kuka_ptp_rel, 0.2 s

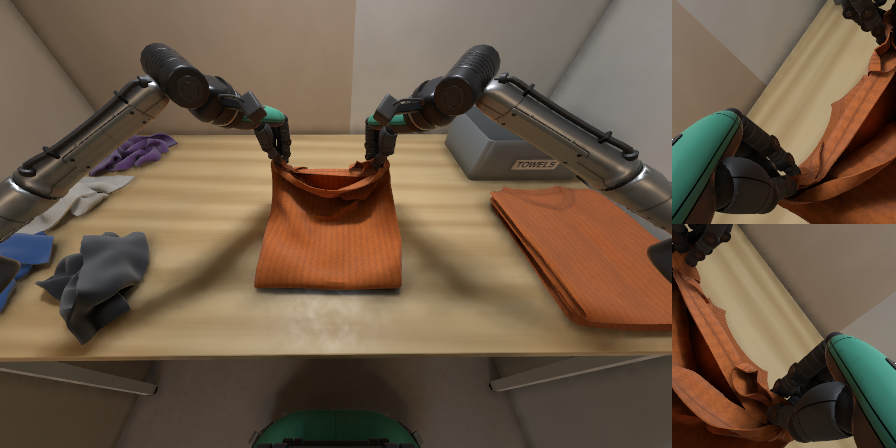R joints 86 43 -61 103 61 -68 27, 607 -83 138, 12 7 -99, 86 49 14, 0, tips 15 38 125, 22 53 127, 1 52 125, -13 49 123, -28 49 109. L joints 80 45 -53 102 64 -70 17, 615 119 140, 12 -7 -99, -84 52 -14, 0, tips 13 -43 124, 22 -53 126, 1 -53 126, -13 -47 122, -27 -49 109. Torso joints 163. Base. Head 0 34. Camera 188 0 402, 67 0 -74, 0 -100 0

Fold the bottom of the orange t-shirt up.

R: PTP_REL {A1 -1.81, A2 -1.88, A3 -1.39, A4 -4.69, A5 -1.55, A6 3.71, A7 -2.25}
R: GRIP(0.2)
L: PTP_REL {A1 -0.90, A2 -1.76, A3 -2.39, A4 -4.90, A5 -1.04, A6 4.20, A7 -2.34}
L: GRIP(0.4)
